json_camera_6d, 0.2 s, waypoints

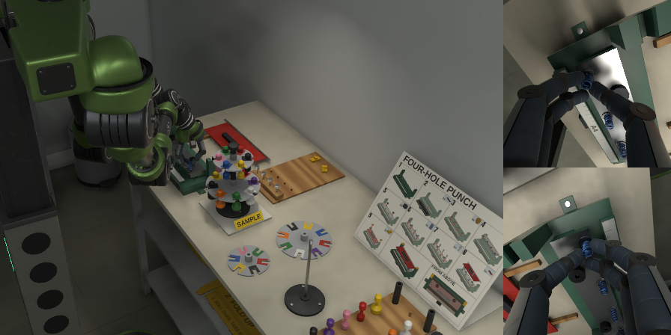R -202 -17 1981, -6 83 56, -95 12 -28, 1, tips 0 -10 145, 12 11 147, -12 3 145. L -326 -129 2136, -7 80 59, 100 4 7, 1, tips 0 10 145, 12 -12 147, -12 -4 145. Base. Camera 2038, 2 -81 -58
{"right": {"position": [-0.202, -0.017, 1.981], "rotation": [0.294, 0.550, -0.781, -0.954, 0.120, -0.275], "gripper": 0.001, "thumb": [0.000, -0.010, 0.145], "index": [0.012, 0.011, 0.147], "middle": [-0.012, 0.003, 0.145]}, "left": {"position": [-0.326, -0.129, 2.136], "rotation": [-0.035, -0.598, 0.801, 0.997, 0.038, 0.071], "gripper": 0.001, "thumb": [0.000, 0.010, 0.145], "index": [0.012, -0.012, 0.147], "middle": [-0.012, -0.004, 0.145]}, "base": [0.000, 0.000, 0.000]}

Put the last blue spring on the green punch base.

{"right": {"position": [-0.201, -0.015, 1.984], "rotation": [0.294, 0.552, -0.780, -0.955, 0.128, -0.269], "gripper": 0.000, "thumb": [0.000, -0.006, 0.144], "index": [0.012, 0.006, 0.145], "middle": [-0.012, 0.003, 0.145]}, "left": {"position": [-0.325, -0.128, 2.139], "rotation": [-0.035, -0.598, 0.801, 0.997, 0.039, 0.072], "gripper": 0.000, "thumb": [0.000, 0.007, 0.143], "index": [0.012, -0.006, 0.145], "middle": [-0.012, -0.005, 0.145]}, "base": [0.000, 0.000, -0.001]}
